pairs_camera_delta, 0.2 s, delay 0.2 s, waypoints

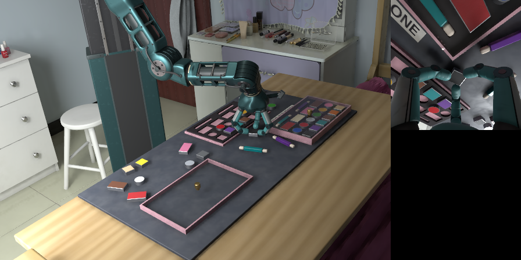R 193 8 1449, 10 88 47, -34 48 -81, 30, tips 0 -19 133, 21 12 137, -23 13 136. Base. Camera 730, -10 -88 -47

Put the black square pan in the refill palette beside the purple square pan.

position x=-2 y=-18 z=-9 rotation rx=+0.2 ry=+0.7 rz=+0.6 grip=-15 thumb thumb_x=+0 thumb_y=+0 thumb_z=+0 index index_x=-9 index_y=-5 index_z=-6 middle middle_x=+9 middle_y=-5 middle_z=-5 | base forward=+0 left=+0 turn_left=+0.0
